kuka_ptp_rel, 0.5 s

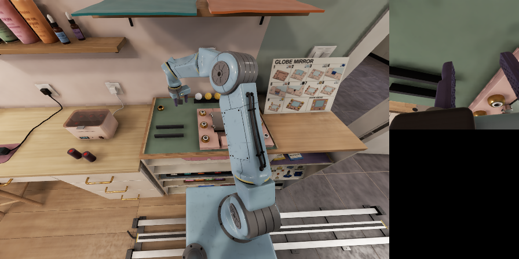R joints -10 40 27 80 -40 75 -10, 583 254 93, 0 1 -100, 48 -88 -1, 51. Torso joints 435. Base. Camera 15 181 576, 62 -3 -79, -4 -100 0

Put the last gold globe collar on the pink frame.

PTP_REL {A1 -12.63, A2 14.21, A3 -1.81, A4 -24.97, A5 -6.30, A6 12.90, A7 -9.97}
